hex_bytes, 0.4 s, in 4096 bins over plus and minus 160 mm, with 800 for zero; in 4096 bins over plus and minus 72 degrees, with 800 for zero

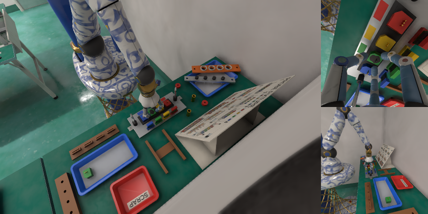R -80 632 377, -1 100 1, 56 1 -83, 37, tips 0 -27 146, 23 13 146, -23 13 147. Base. Camera 678, -5 85 53, 100 5 0

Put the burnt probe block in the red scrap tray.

7FD7FE863800800800BBE80080E7FF7F17FD80480C7F9808800800800
